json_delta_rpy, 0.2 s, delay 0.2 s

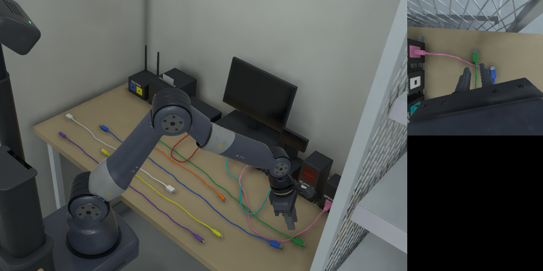R 460 -431 878, 14 -35 -93, -93 -36 -1, 24. Base. Camera -528 -834 1969, 62 48 -61, 66 -75 8

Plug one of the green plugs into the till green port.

{"arm": {"position": {"x": 0.9, "y": -1.3, "z": -1.7}}}
